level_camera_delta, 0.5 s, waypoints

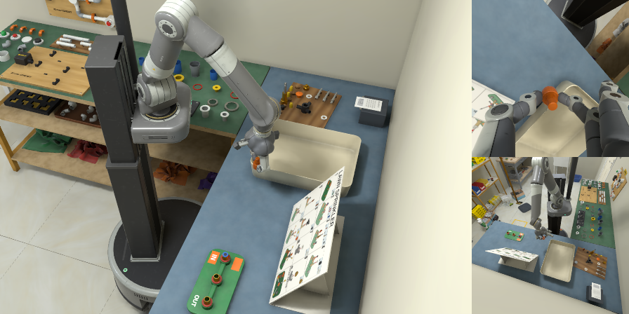R 75 1239 1205, -5 99 15, -33 -16 93, 26, tips 0 -26 176, 30 102 174, 0 24 177, -30 95 176. Base. Camera 1413, 0 71 70, 100 0 0

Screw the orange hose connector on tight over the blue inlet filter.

R433512313498511500486t500515495i500506496m500479492r500501499
